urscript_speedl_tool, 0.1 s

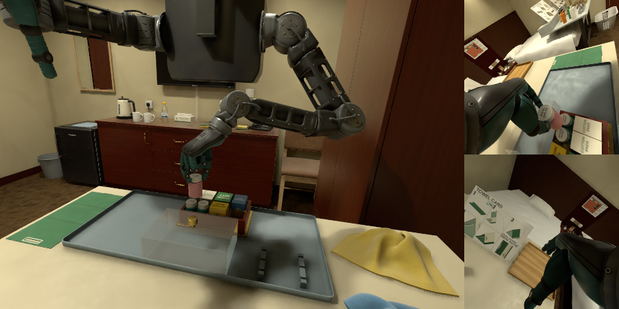R -278 -8 294, 0 100 0, -20 0 -98, 96, tips 15 -12 123, 21 106 124, 4 106 125, -13 107 122. L -88 249 582, -1 100 -1, 84 2 54, 16, tips 15 -26 124, 16 -68 125, 7 -45 63, -11 -43 56. Camera 1204, 1 30 96, 100 -4 0

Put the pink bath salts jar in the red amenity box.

speedl(in_tool([0.000, 0.000, 0.000, 0.00, 0.00, 0.00]), a=5) # right
rq_move(0) # right
set_thumb([0.000, 0.000, 0.000]) # right
set_index([0.000, 0.000, 0.000]) # right
set_middle([0.000, 0.000, 0.000]) # right
set_ring([0.000, 0.000, 0.000]) # right
speedl(in_tool([-0.149, 0.175, -0.006, 0.00, 0.00, 0.00]), a=5) # left
rq_move(254) # left
set_thumb([0.000, 0.000, 0.000]) # left
set_index([0.000, 0.000, 0.000]) # left
set_middle([0.000, 0.000, 0.000]) # left
set_ring([0.000, 0.000, 0.000]) # left
